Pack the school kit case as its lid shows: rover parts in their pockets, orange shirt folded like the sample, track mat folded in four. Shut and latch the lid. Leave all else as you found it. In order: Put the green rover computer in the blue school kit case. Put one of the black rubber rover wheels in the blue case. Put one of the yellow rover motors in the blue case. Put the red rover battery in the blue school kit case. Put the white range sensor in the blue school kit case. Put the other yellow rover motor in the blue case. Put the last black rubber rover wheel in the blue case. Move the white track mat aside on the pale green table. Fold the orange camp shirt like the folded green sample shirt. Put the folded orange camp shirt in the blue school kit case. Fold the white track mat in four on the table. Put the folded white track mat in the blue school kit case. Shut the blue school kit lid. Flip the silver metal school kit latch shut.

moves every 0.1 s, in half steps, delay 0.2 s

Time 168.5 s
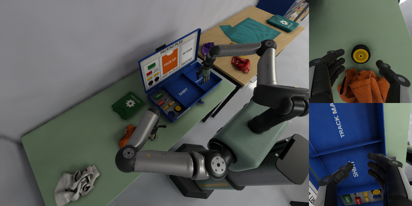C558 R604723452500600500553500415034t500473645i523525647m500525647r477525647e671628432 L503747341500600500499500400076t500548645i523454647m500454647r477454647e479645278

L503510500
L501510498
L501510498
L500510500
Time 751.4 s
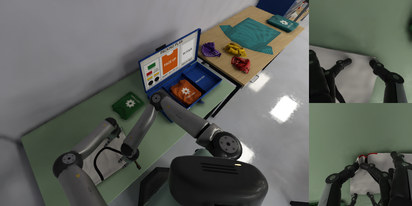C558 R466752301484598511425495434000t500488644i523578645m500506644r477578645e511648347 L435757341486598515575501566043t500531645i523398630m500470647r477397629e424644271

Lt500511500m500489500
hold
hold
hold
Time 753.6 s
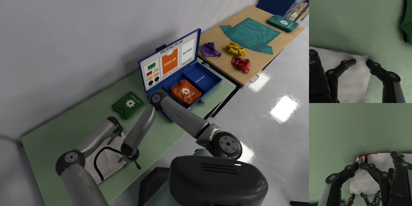C558 R466752301484598511425495434000t500488644i523578645m500506644r477578645e511648347 L439757344488598517576498565025t500523645i523400632m500480647r477402634e426645273

L506498499r500497497
L503498500r500497497
Li500497498
hold
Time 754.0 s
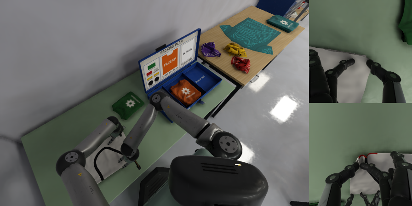C558 R466752301484598511425495434000t500488644i523578645m500506644r477578645e511648347 L440757344489598517576497565027t500523645i523400632m500479647r477401632e425645273

hold
L501500498r500496496
L501502498i500499499
L501502498
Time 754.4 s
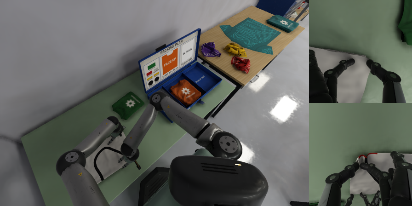C558 R466752301484598511425495434000t500488644i523578645m500506644r477578645e511648347 L440757344489598517576497565027t500523645i523398630m500479647r477400631e426645273

L501502498
L501504498
L501504498
L501498498
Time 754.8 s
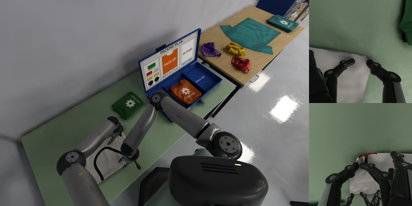C558 R466752301484598511425495434000t500488644i523578645m500506644r477578645e511648347 L440758344489598517576497565027t500523645i523397629m500479646r477400631e426645273

Lt500499500m500501500r500498498
Lt500496499i500503502m500506498r500499499
Lt500493498i500506505m500511497r500503502
Lt500493498i500506505m500510497r500505504
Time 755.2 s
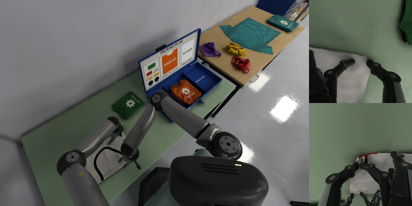C558 R466752301484598511425495434000t500488644i523578645m500506644r477578645e511648347 L439758344489598517576497565026t500523645i523398629m500480646r477400632e426645273

Lt500494498i500506505m500508498r500506504
Lt500496500i500506505m500504500r500504503
Lt500499500i500507505m500499501
Lt500500501i500507504m500497502r500498499
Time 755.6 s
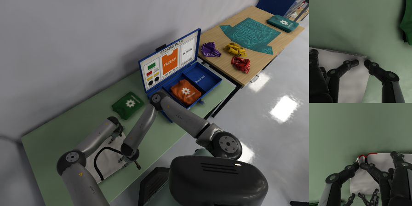C558 R466752301484598511425495434000t500488644i523578645m500506644r477578645e511648347 L440758344489598517576497565008t500516643i523405635m500491643r477410639e426645273

Li500504502r500496497
L500498497t500502501i500498498m500496501r500496497
L498498496t500503501i500491494m500495501r500491493
L496498495t500508502i500487490m500490502r500490491
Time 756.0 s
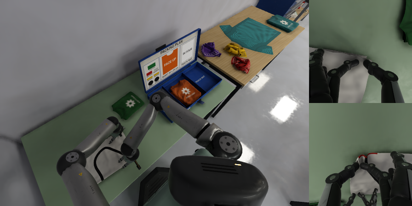C558 R466752301484598511425495434000t500488644i523578645m500506644r477578645e511648347 L439758344489598517576497565009t500516643i523412640m500489645r477409638e425645273

L495498494t500504501i500489492m500495501r500493494
L496498492t500506501m500493501r500495496
L496498492t500502500m500496501
L496500495t500505500m500492501
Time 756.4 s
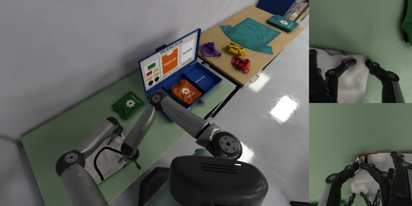C558 R466752301484598511425495434000t500488644i523578645m500506644r477578645e511648347 L438758343489598517576497565021t500521645i523398630m500482646r477399631e424645272

L495500496t500502500m500495501
L495500494t500505500m500492501
L495500494t500502500
L495500494t500505500m500490500
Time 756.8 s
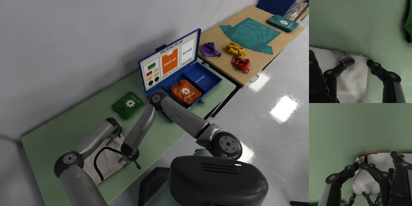C558 R466752301484598511425495434000t500488644i523578645m500506644r477578645e511648347 L437758342489598517576497565029t500524645i523397629m500477646r477397629e424645271

L495500494t500502500m500493500
L495500494t500504500m500491500
L496500495
L496500495t500506500m500491501
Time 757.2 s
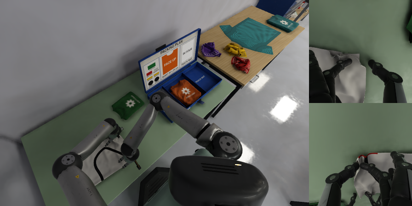C558 R466752301484598511425495434000t500488644i523578645m500506644r477578645e511648347 L436758341489598517576497565040t500528645i523397629m500471646r477397629e423645270

L496498495
L498500496t500503500
L500500497
Lm500498500
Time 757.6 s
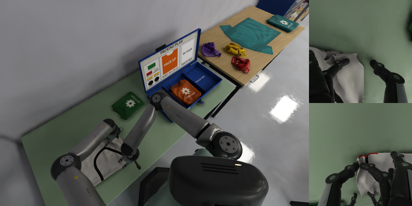C558 R466752301484598511425495434000t500488644i523578645m500506644r477578645e511648347 L435757340489598517576497565051t500533645i523397629m500464647r477397629e422644269

hold
Lm500499500
Lm500500501
Lt500502500
Lm500500501
L503502500m500501500
hold
Lm500501500
L506500502m500502500
L511500506
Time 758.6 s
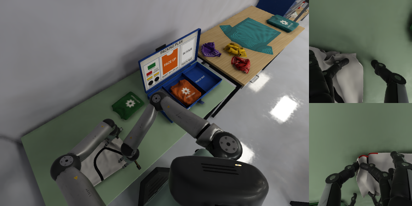C558 R466752301484598511425495434000t500488644i523578645m500506644r477578645e511648347 L434758340488598517576498565053t500535645i523397629m500465646r477397629e422644269

L514502508
L512502507m500502501
L512500507m500503501
L512502507
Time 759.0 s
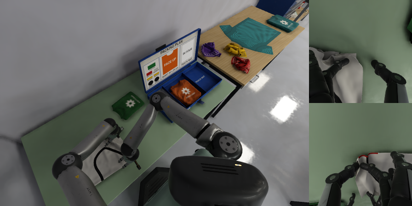C558 R466752301484598511425495434000t500488644i523578645m500506644r477578645e511648347 L436758342488598517576498565053t500535645i523397629m500465646r477397629e423645271

L512502507
L512502507m500503500
L512502507m500503500
L512502507
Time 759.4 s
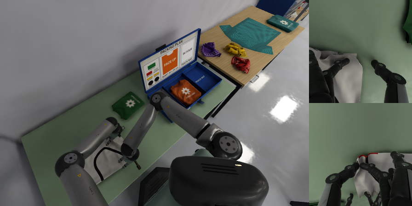C558 R466752301484598511425495434000t500488644i523578645m500506644r477578645e511648347 L438757343488598517576498565051t500535645i523397629m500466647r477397629e425645272

L512502507
L514500505
L515500506
L512502507
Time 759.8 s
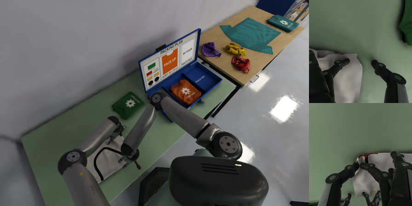C558 R466752301484598511425495434000t500488644i523578645m500506644r477578645e511648347 L440757345488598517576498565051t500535645i523397629m500467647r477397629e427646274

L511502508m500502500
L512500507
L514500508
L512500507
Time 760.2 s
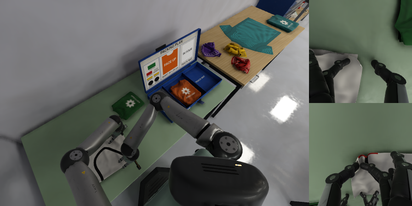C558 R466752301484598511425495434000t500488644i523578645m500506644r477578645e511648347 L442758346488598517576498565050t500535645i523397629m500467647r477397629e428646275

L509500504m500501500
hold
hold
hold
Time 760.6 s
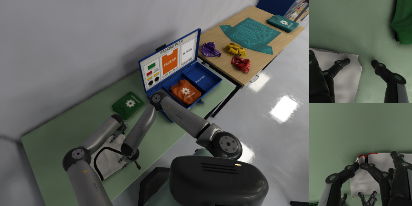C558 R466752301484598511425495434000t500488644i523578645m500506644r477578645e511648348 L444758347488598517576498565050t500535645i523397629m500467646r477397629e429646276

L501492498500500500500m500501500
L501484498500500503500m500500501
L501480498500498503500m500499500
L501478496499498502500
L501478496498500503500
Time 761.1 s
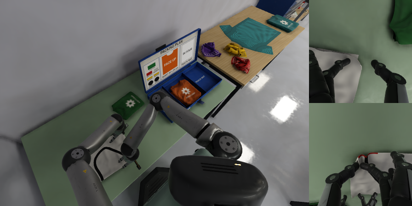C558 R466752301484598511425495434000t500488644i523578645m500506644r477578645e511648347 L444755347487598517576499566050t500535645i523397629m500467647r477397629e429645276

L498480496498500503500t500501500m500498500
L490484490t500502500
L483488482
L481490478t500501500
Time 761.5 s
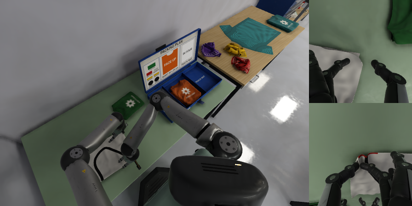C558 R466752301483598511425495434000t500488644i523578645m500506644r477578645e511648347 L442751346485598515575501566052t500536645i523397629m500466647r477397629e429642276

L479490479t500502500m500498500
L477498477
L477506477
L478510476
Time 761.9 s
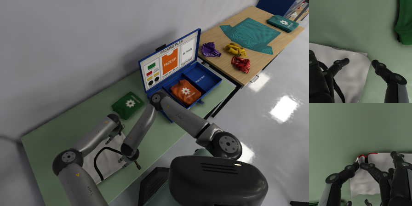C558 R466752301484598511425495434000t500488644i523578645m500506644r477578645e511648347 L437750342485598515575501566055t500537645i523397629m500465647r477397629e424640272

L479510479
L488510489
L501512498
L508512503
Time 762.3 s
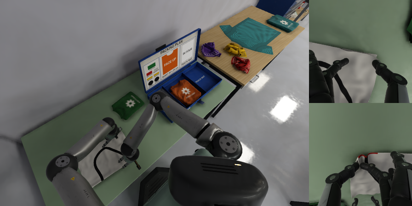C558 R466752301484598511425495434000t500488644i523578645m500506644r477578645e511648347 L433753338486598515575501566056t500538645i523397629m500464647r477397629e421641268

L508512503
L506512502
L504512501
L504506501
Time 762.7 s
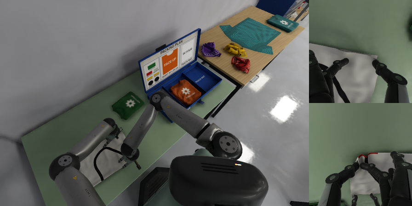C558 R466752301484598511425495434000t500488644i523578645m500506644r477578645e511648347 L434756339486598515575501566056t500538645i523397629m500464647r477397629e422643270

hold
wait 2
L501500498
L500504500
L500506500
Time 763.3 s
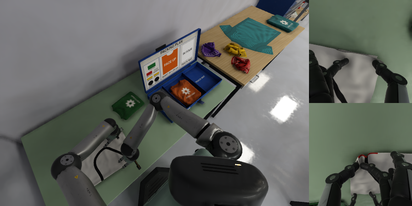C558 R466752301484598511425495434000t500488644i523578645m500506644r477578645e511648347 L434757339485598515575501566056t500538645i523397629m500464647r477397629e423644270

L501506498
L501506498
L500508500
hold
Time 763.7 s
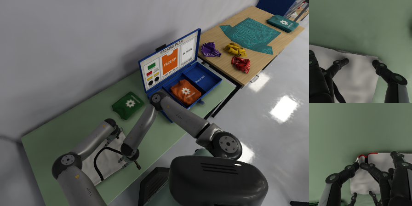C558 R466752301484598511425495434000t500488644i523578645m500506644r477578645e511648347 L434758339485598515575501566056t500538645i523397629m500464646r477397629e423645270

hold
Lt500501500
hold
Lm500499501
hold
